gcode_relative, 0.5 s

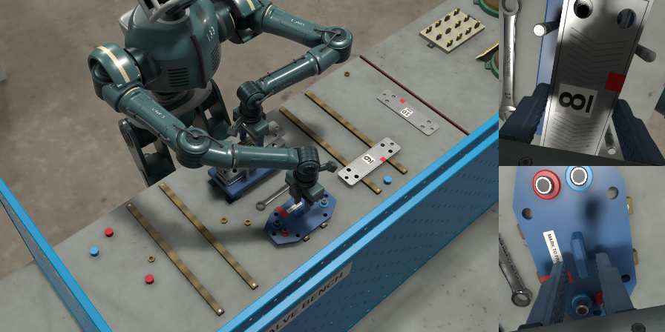R 543 47 894, 0 0 -100, 100 -1 0, 29. L 311 47 957, 0 0 -100, -100 1 0, 63. Base. Camera 1197 -698 2364, -47 39 -80, 64 77 0

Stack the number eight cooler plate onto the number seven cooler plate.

T2 G91 G1 X-0.4 Y0.1 Z-34.2 A0.0 B0.0 C0.0 S53.2
